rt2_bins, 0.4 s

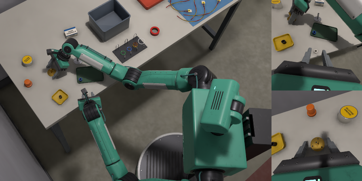R 832 -408 16, 54 35 -77, 55 -84 0, 66. L 613 -260 58, 21 -72 -67, -96 -27 0, 36. Camera 450 397 1596, -5 -42 -91, -100 -4 8

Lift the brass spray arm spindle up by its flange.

0 128 128 128 128 128 128 103 132 117 109 128 128 128 200
